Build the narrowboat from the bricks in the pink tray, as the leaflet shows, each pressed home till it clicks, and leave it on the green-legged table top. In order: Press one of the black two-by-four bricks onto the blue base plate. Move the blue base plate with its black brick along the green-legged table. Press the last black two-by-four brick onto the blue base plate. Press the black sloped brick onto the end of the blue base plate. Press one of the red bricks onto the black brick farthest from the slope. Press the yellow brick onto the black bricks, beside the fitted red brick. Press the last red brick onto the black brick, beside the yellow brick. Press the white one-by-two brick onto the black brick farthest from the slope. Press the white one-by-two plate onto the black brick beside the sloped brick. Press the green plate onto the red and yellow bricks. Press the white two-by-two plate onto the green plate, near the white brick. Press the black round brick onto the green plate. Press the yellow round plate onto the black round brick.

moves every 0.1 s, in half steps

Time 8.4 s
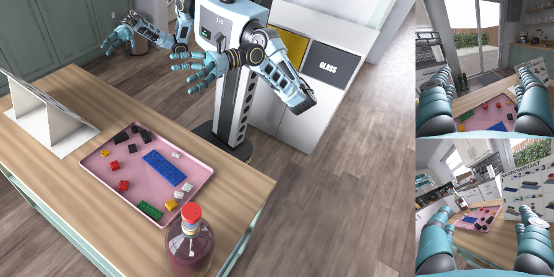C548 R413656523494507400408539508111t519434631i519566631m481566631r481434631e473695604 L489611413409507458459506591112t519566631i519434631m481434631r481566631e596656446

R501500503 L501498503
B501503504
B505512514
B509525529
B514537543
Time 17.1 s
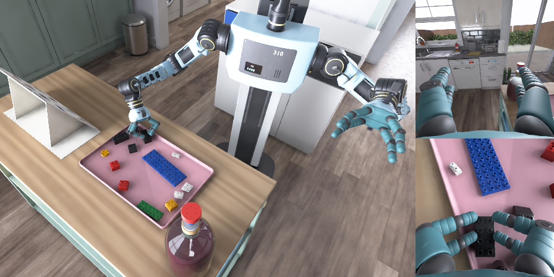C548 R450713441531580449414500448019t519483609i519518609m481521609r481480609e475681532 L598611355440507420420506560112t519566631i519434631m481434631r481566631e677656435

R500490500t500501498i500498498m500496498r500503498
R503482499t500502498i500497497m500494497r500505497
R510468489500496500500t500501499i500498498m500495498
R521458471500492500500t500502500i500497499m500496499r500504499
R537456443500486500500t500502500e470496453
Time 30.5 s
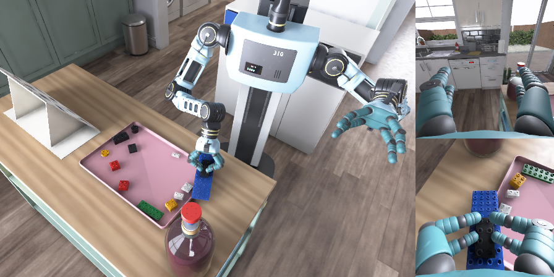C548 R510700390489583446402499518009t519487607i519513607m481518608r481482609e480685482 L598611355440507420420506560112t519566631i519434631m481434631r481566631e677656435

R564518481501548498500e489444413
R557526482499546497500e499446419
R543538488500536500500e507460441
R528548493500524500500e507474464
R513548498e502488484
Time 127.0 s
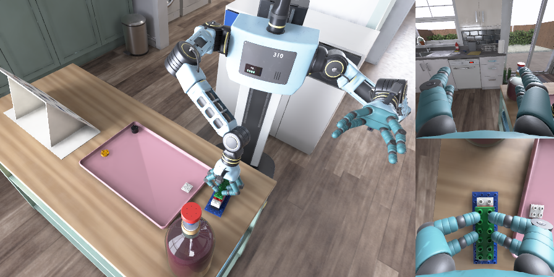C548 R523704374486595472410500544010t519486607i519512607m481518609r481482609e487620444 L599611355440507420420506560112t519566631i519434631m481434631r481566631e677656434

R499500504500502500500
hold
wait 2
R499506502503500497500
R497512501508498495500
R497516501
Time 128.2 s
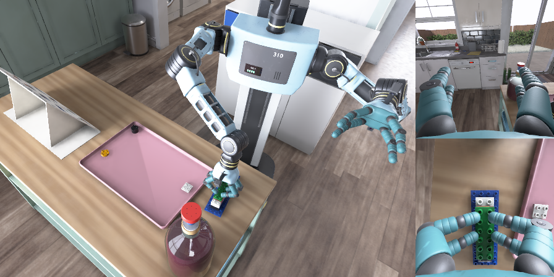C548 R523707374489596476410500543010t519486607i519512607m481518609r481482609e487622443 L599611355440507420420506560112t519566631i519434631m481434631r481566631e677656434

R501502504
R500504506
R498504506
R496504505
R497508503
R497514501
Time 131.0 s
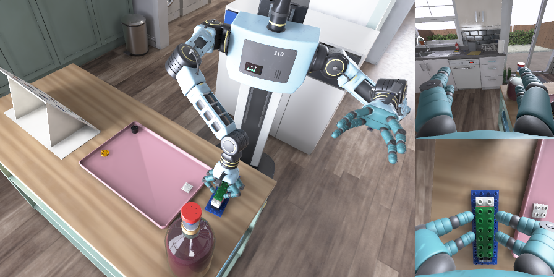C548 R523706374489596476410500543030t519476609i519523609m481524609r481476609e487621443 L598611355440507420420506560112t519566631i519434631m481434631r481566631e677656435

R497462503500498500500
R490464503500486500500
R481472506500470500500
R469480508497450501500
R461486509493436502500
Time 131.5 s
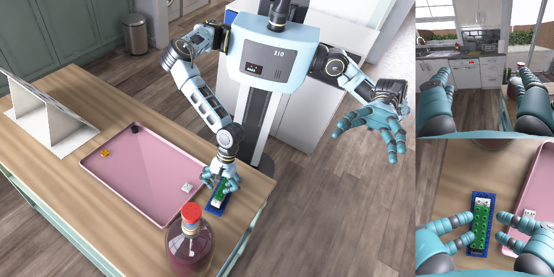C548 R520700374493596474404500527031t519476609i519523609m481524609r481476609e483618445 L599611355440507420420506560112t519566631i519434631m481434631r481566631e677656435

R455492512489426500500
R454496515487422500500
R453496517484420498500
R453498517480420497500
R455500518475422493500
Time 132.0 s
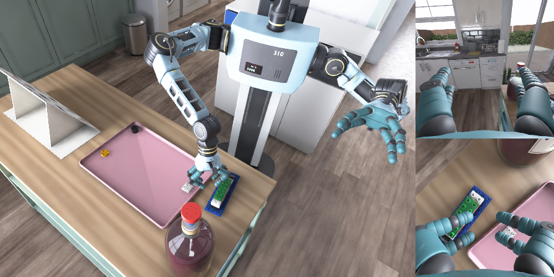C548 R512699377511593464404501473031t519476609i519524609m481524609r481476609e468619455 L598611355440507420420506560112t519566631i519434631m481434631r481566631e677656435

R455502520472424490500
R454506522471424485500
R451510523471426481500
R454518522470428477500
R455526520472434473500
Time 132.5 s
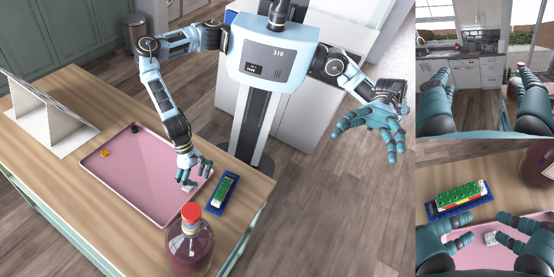C548 R503701380542582460430501429031t519476609i519524609m481524609r481476609e454630469 L598611355440507420420506560112t519566631i519434631m481434631r481566631e677656435

R464542517477446477500
R474550514483462481500
R486540510489478490500
R494522506
hold
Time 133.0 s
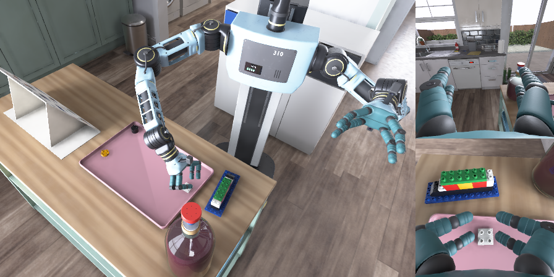C548 R499708382558573464447500415031t519476609i519524609m481524609r481476609e453642473 L598611355440507420420506560112t519566631i519434631m481434631r481566631e677656435

hold
hold
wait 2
R499512502
R497524501
R497534501
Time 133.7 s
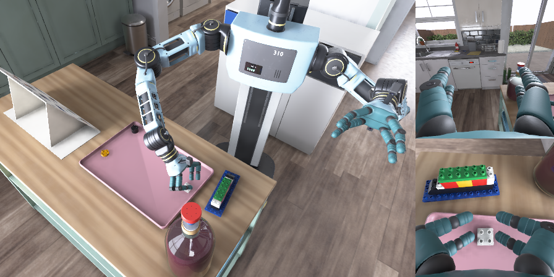C548 R499710382558573464447500415031t519476609i519524609m481524609r481476609e453643473 L598611355440507420420506560112t519566631i519434631m481434631r481566631e677656435

R497536501
R497528501
R499520502t500505500i500495500m500494500r500506500
R499510502500500500500m500490500r500510500
Rt500505500m500495500r500505500
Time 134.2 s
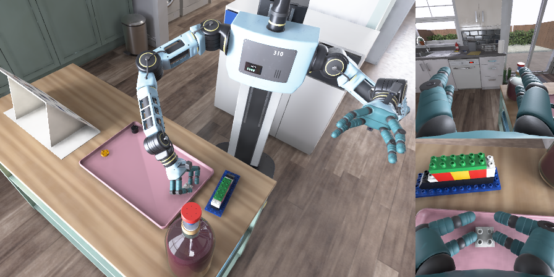C548 R499715382558573464447500415023t519480609i519520609m481518609r481481609e455646472 L598611355440507420420506560112t519566631i519434631m481434631r481566631e677656435

Rt500505500i500495500m500495500r500505500
Rt500505500i500495500m500501500r500499500
Rt500501500i500499500m500499500r500501500
Rt500500499i500499499m500497498r500503498
R502500501t500502498i500496498m500493497r500507497
R502498501
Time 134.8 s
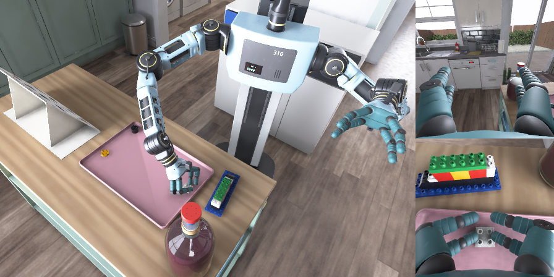C548 R499715382558573464447500415013t519485608i519515608m481518609r481482609e455646472 L598611355440507420420506560112t519566631i519434631m481434631r481566631e677656435

R501492503
R501482503
R503460499500504500500e492472499
R506440496500510500500
R512430490500522500500
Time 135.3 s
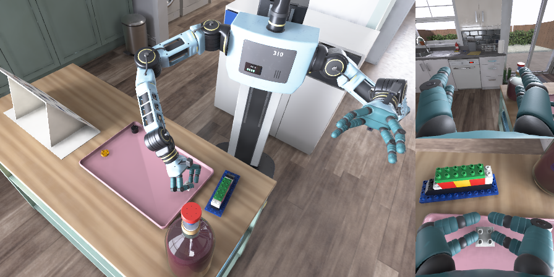C548 R499709381556573462445500417009t519486607i519512607m481518610r481482610e454643473 L598611355440507420420506560112t519566631i519434631m481434631r481566631e677656435

R519434488500534500500
R525446484500542500500
R528458482500546500500
R528470482500548500500
R528476482500550500500
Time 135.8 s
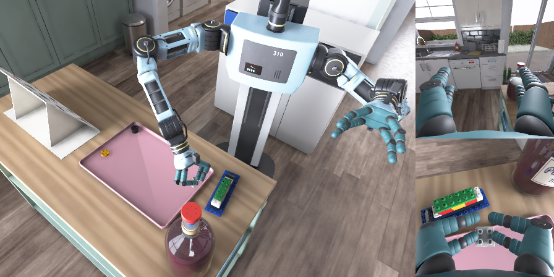C548 R504700377542574448423499437009t519486607i519512607m481518610r481482610e452632472 L598611355440507420420506560112t519566631i519434631m481434631r481566631e677656435

R527482484499550497500e519444471
R529484485499548497500e522460470
R529488485499548497500e522486470
R527490484498548499500
R525492484498550499500
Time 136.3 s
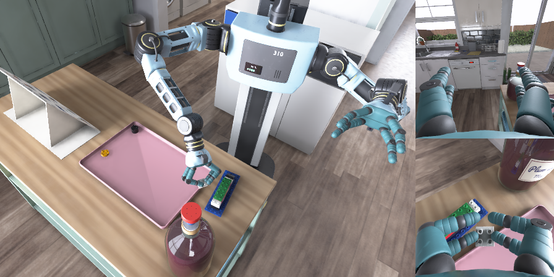C548 R509697374523574437406500465009t519486607i519512607m481518610r481482610e456625466 L598611355440507420420506560112t519566631i519434631m481434631r481566631e677656435

R523492483498550499500
R525494484498550499500
R525496484498550499500
R524496485498550499500
R524498485498550499500
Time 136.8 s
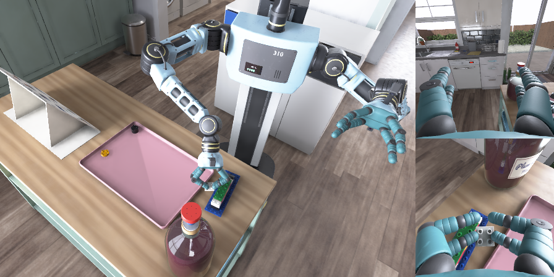C548 R514697370501573432400500499009t519486607i519512607m481518610r481482610e462630459 L598611355440507420420506560112t519566631i519434631m481434631r481566631e677656435

R524500487499550502500
R526502488499550502500
R525504490499548502500e562512452
R524508492500546500500e568512452
R522512493498540499500
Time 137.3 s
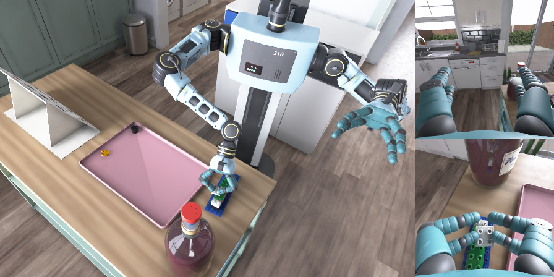C548 R518698367478573436405500533009t519486607i519512607m481518610r481482610e473633450 L599611355440507420420506560112t519566631i519434631m481434631r481566631e677656435

R518516496498532499500
R511514500498520499500
hold
R499502502500504500500
hold
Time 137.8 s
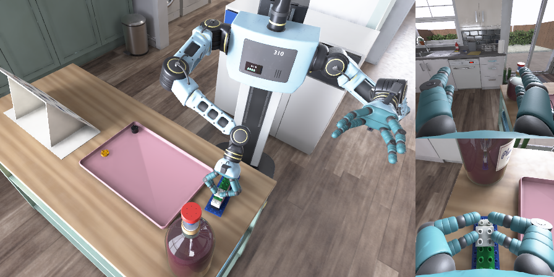C548 R520700367470573439410500544009t519486607i519512607m481518610r481482610e479635446 L598611355440507420420506560112t519566631i519434631m481434631r481566631e677656435

R499498502
hold
hold
R497502501508500496500
R496504501515500495500
R496508499515500493500
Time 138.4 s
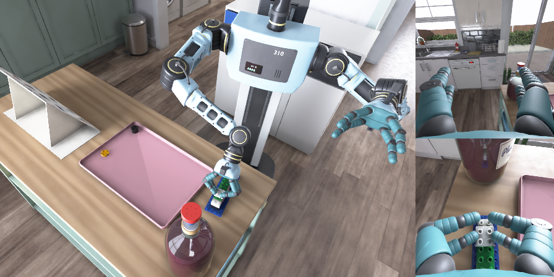C548 R520700366472576442410499544009t519486607i519512607m481518610r481482610e480635446 L598611355440507420420506560112t519566631i519434631m481434631r481566631e677656435

R497510501
R497510501
hold
R497504501500500500500
R498504499
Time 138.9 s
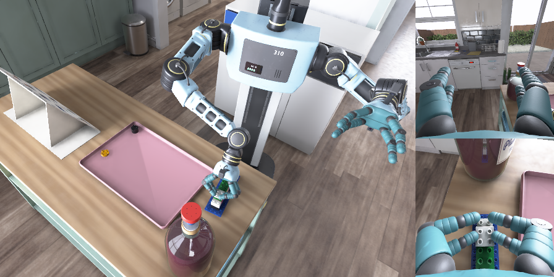C548 R519702366473579445410500544009t519486607i519512607m481518610r481482610e480636446 L598611355440507420420506560112t519566631i519434631m481434631r481566631e677656435

R500502500
R501502503
R502500507
R499502508
R495502507
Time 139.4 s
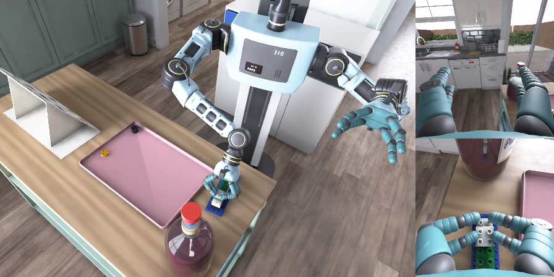C548 R520703366473579445410500544009t519486607i519512607m481518610r481482610e480636446 L599611355440507420420506560112t519566631i519434631m481434631r481566631e677656435

hold
R496508501
R498514499
R498518499
R500520500
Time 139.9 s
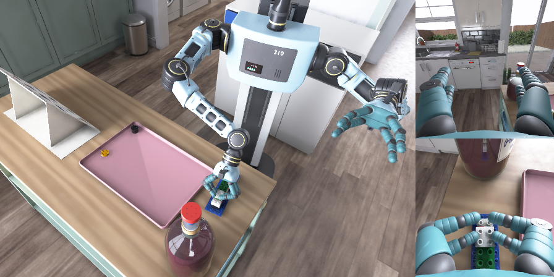C548 R520704366473579445410500544009t519486607i519512607m481518609r481482609e480636446 L599611355440507420420506560112t519566631i519434631m481434631r481566631e677656435

hold
hold
R497506501
R497500501
R497498501
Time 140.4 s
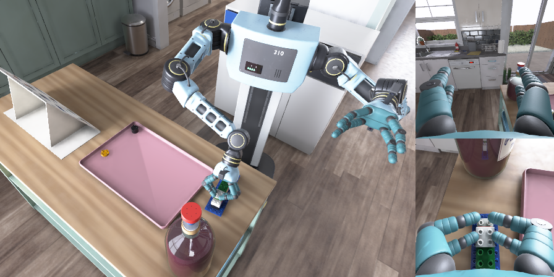C548 R520704366473579445410500544009t519486607i519512607m481518609r481482609e481637446 L599611355440507420420506560112t519566631i519434631m481434631r481566631e677656435

hold
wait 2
R499498502t500499500i500501500m500494497r500506497
R499496502t500495501i500506501m500499498r500501498
R499494502t500491502i500510502m500504500r500496500
R499492502t500491502i500511502m500506500r500494500
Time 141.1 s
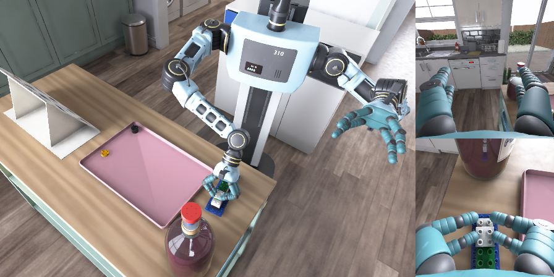C548 R520703366473579445410499544018t519482608i519516608m481518609r481482609e480636446 L598611355440507420420506560112t519566631i519434631m481434631r481566631e677656435

R499486502m500506500r500494500
R499480502t500497500r500496500
R499470502
R496462505
R480460520
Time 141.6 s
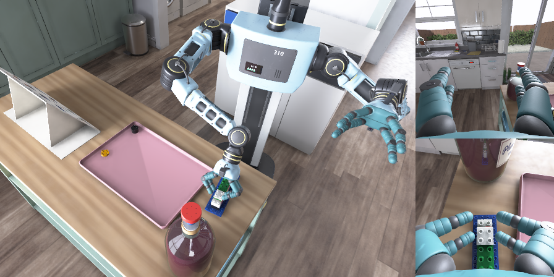C548 R519699366473579444410500544032t519476609i519524609m481524609r481476609e480634446 L598611355440507420420506560112t519566631i519434631m481434631r481566631e677656435

R460466539502500501500
R435474562503500499500
R416482580
R405490593505498498500
R399494598
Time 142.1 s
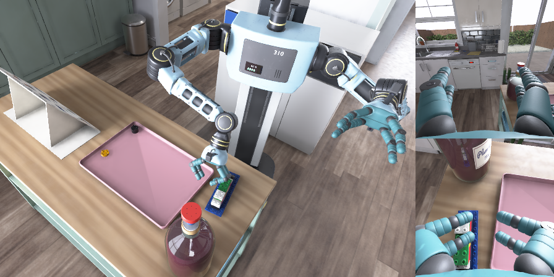C548 R509694376473579445410500543032t519476609i519524609m481524609r481476609e465630456 L598611355440507420420506560112t519566631i519434631m481434631r481566631e677656435

R398496599505498498500
R398498601
R396498601505500498500
R396500601e438490631 Le503498499
R396502601507500498500
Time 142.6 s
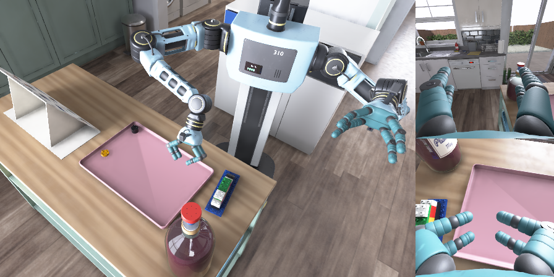C548 R487693397476581447409500542032t519476609i519524609m481524609r481476609e449629479 L598611355440507420420506560112t519566631i519434631m481434631r481566631e677656435

R398502601
R398502601507498498500
R398502599
R398504599504498499500
R398506599504500499500
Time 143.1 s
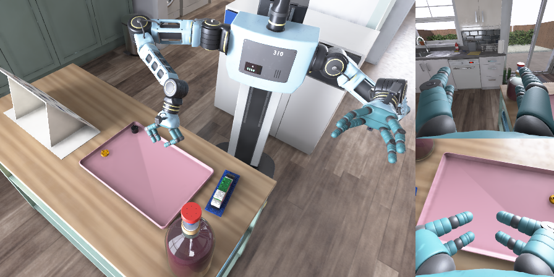C548 R466694417477583449409500541032t519476609i519524609m481524609r481476609e443630510 L598611355440507420420506560112t519566631i519434631m481434631r481566631e677656435

R398508599505500498500
R398508599505500498500
R400512600e549516624
R401516598504498499500e552516610
R404526595e551514589
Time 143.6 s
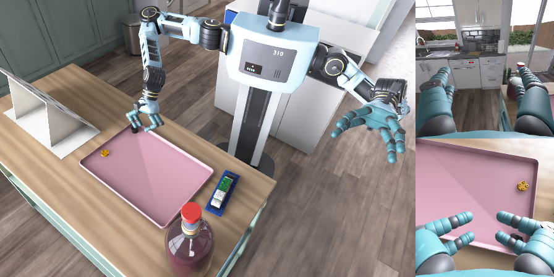C548 R446696437479585451408500540032t519476609i519524609m481524609r481476609e451633538 L598611355440507420420506560112t519566631i519434631m481434631r481566631e677656435

R409538588504498499500e543508569
R428548570
R451552548
R475540527
hold
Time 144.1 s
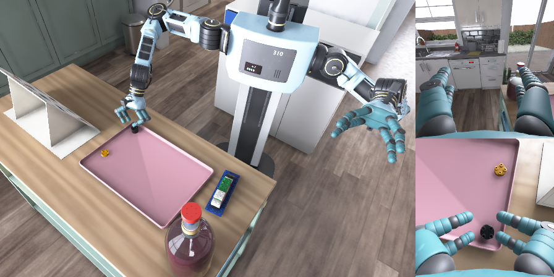C548 R432705450480586452408500539032t519476609i519524609m481524609r481476609e457634547 L598611355440507420420506560112t519566631i519434631m481434631r481566631e677656435

hold
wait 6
R502500501
hold
hold
R502498501
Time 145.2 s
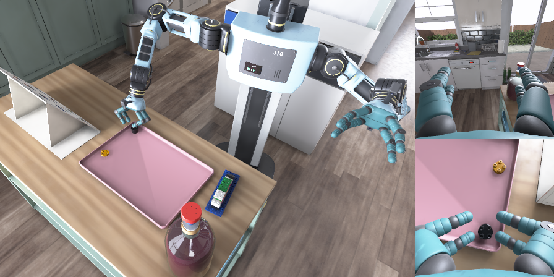C548 R432706450479586453408500539032t519476609i519524609m481524609r481476609e457634547 L598611355440507420420506560112t519566631i519434631m481434631r481566631e677656435

hold
hold
R500510500
R500522500
R500534500
R499536502
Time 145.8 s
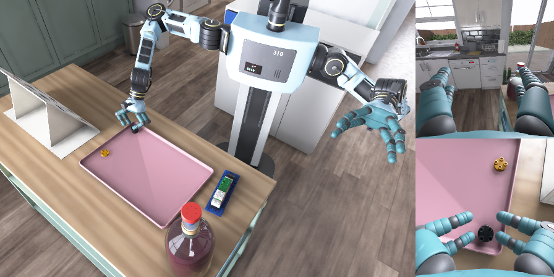C548 R432710450479586453408500539032t519476609i519524609m481524609r481476609e456633546 L598611355440507420420506560112t519566631i519434631m481434631r481566631e677656435

R501530504
R501520504t500506500i500494500m500494500r500506500
R501510503t500501500i500499500m500498500r500502500
R500504500t500503499i500496498m500496498r500504498
Rt500505500i500495500m500495500r500505500
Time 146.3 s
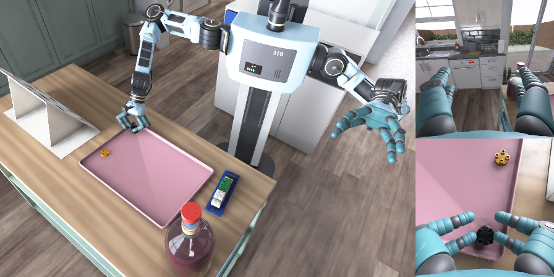C548 R432713450479586452408500539026t519479609i519521608m481521608r481479608e455633545 L598611355440507420420506560112t519566631i519434631m481434631r481566631e677656435

Rt500505500
Rt500504501i500496501m500496501r500504501
Rt500503500i500496500m500496500r500504500
R502500501t500501499i500499499m500498499r500502499
R502498501t500502498i500497498m500495497r500504497
R502492501i500498498
